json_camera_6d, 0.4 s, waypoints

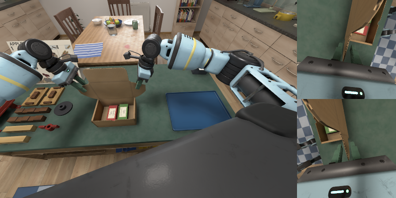R -57 -76 526, -35 60 72, -8 -79 61, 26. L -333 -59 515, 35 54 77, 6 80 -59, 25. Base. Head -19 54. Camera 578, 0 -59 -81
{"right": {"position": [-0.057, -0.076, 0.526], "rotation": [-0.934, -0.158, -0.319, -0.077, -0.786, 0.613], "gripper": 0.026}, "left": {"position": [-0.333, -0.059, 0.515], "rotation": [0.936, -0.253, -0.246, 0.062, 0.803, -0.592], "gripper": 0.025}, "base": [0.000, 0.000, 0.000], "head": [-0.331, 0.941]}

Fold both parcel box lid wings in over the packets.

{"right": {"position": [-0.057, -0.076, 0.526], "rotation": [-0.934, -0.158, -0.320, -0.077, -0.786, 0.613], "gripper": 0.020}, "left": {"position": [-0.333, -0.059, 0.516], "rotation": [0.936, -0.253, -0.246, 0.062, 0.803, -0.592], "gripper": 0.018}, "base": [0.000, 0.000, 0.000], "head": [-0.328, 0.941]}
